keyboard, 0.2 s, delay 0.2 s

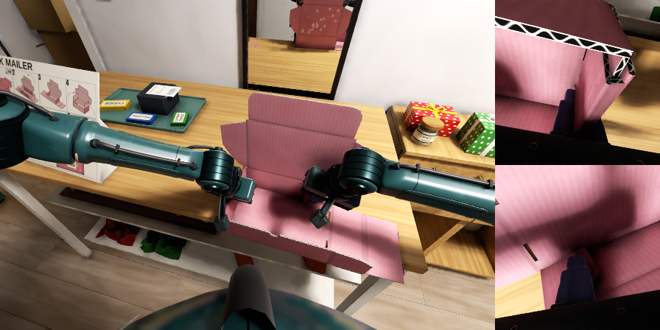R 165 464 349, -10 90 42, -92 -24 31, 0. L -26 482 372, 15 89 42, -95 1 31, 9. Base. Head 0 45. Camera 1311, 0 71 71, 100 0 0

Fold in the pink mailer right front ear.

L> x4
